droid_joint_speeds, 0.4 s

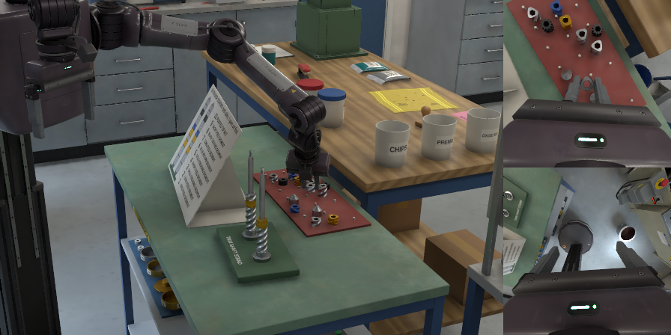R joints -20 142 48 117 -77 49 155, 396 -199 468, 0 0 -100, 0 -100 0, 110. L joints 80 46 -117 54 -73 -12 33, 485 549 82, -17 47 -87, 94 35 1, 26. Torso joints 829. Base. Camera 1398 -1026 924, -53 75 -40, 82 58 0

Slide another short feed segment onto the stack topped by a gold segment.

[-0.01, 0.00, 0.00, 0.00, 0.00, -0.01, 0.00, 0.00, 0.42, 0.08, -0.03, 0.63, -0.29, -0.14, 0.08, 0.85, 0.003, 0.000, 0.000, 0.000]
